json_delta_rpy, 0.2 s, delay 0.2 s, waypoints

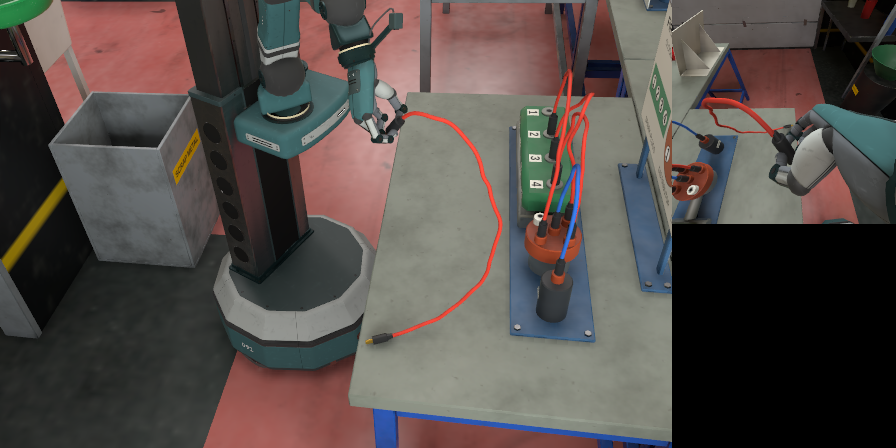R 587 -284 326, 54 33 -77, 9 -94 -34, 4, tips 18 33 106, 18 59 107, 7 46 63. Base. Camera 1135 -1141 1029, -48 57 -67, 81 58 -8

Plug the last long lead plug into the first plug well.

{"arm": {"position": {"x": 15.5, "y": 93.3, "z": -45.2}, "rotation": {"roll": 0.7, "pitch": -0.8, "yaw": 3.3}, "grip": 0.00, "thumb": {"thumb_x": 2.8, "thumb_y": 19.6, "thumb_z": -10.7}, "index": {"index_x": 4.6, "index_y": -19.7, "index_z": -13.8}, "middle": {"middle_x": 0.0, "middle_y": 0.0, "middle_z": 0.1}}, "base": {"forward": 0.0, "left": 0.0, "turn_left": 0.1}}
